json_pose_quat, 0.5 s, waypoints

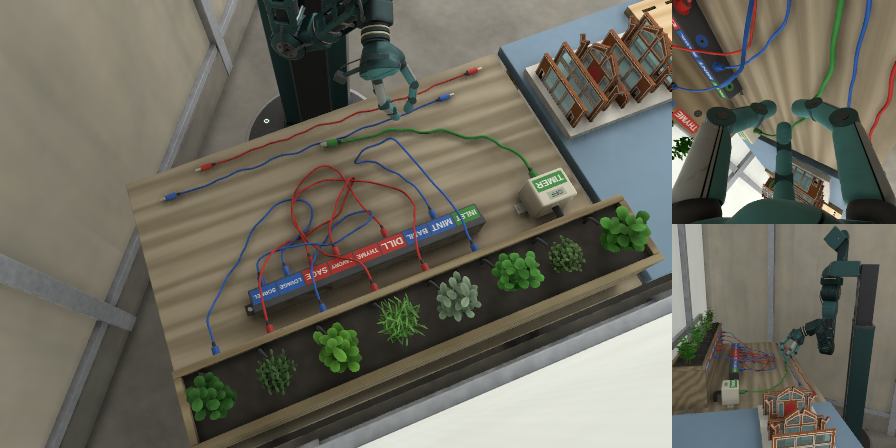R 291 256 110, 46 38 -80, -88 34 -34, 21, tips 0 -19 152, 16 9 153, -16 9 153. Base. Camera 938 197 1057, -36 -6 -93, -6 100 -4
{"arm": {"position": [0.291, 0.256, 0.110], "rotation": [0.315, -0.575, 0.755, 0.012], "gripper": 0.021, "thumb": [0.000, -0.019, 0.152], "index": [0.016, 0.009, 0.153], "middle": [-0.016, 0.009, 0.153]}, "base": [0.000, 0.000, 0.000]}

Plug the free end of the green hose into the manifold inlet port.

{"arm": {"position": [0.301, 0.138, 0.067], "rotation": [0.150, -0.492, 0.822, -0.244], "middle": [-0.016, 0.010, 0.153]}}
